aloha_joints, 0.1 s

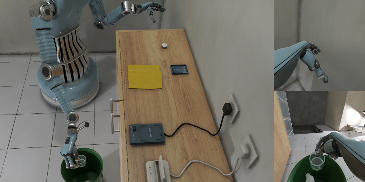R joints 51 31 -1 31 -49 -29 140, 724 -515 370, 58 11 -81, 27 -96 7, 0, tips 16 78 126, 25 93 127, 7 95 127, -9 65 57, -22 62 51. L joints 15 15 27 144 -33 -88 91, 466 491 701, 74 20 -64, 14 -98 -13, 108, tips 16 -23 126, 25 -155 127, 7 -155 127, -11 -156 122, -28 -156 103. Torso joints 98. Camera 1347 -856 1729, -40 53 -75, 76 64 4
[0.262, 0.261, 0.465, 2.508, -0.578, -1.533, 1.586, 1.00, 0.016, -0.023, 0.126, 0.025, -0.155, 0.127, 0.007, -0.155, 0.127, -0.011, -0.156, 0.122, -0.028, -0.156, 0.103, 0.882, 0.533, -0.020, 0.536, -0.850, -0.499, 2.436, 0.00, 0.016, 0.078, 0.126, 0.025, 0.093, 0.127, 0.007, 0.095, 0.127, -0.009, 0.065, 0.057, -0.022, 0.062, 0.051, 0.098]

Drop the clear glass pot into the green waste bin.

[0.262, 0.261, 0.466, 2.509, -0.577, -1.533, 1.586, 1.00, 0.016, -0.023, 0.126, 0.025, -0.155, 0.127, 0.007, -0.155, 0.127, -0.011, -0.156, 0.122, -0.028, -0.156, 0.103, 0.863, 0.535, -0.009, 0.586, -0.806, -0.516, 2.382, 0.06, 0.016, 0.074, 0.125, 0.025, 0.098, 0.127, 0.007, 0.099, 0.127, -0.010, 0.064, 0.058, -0.021, 0.062, 0.051, 0.098]
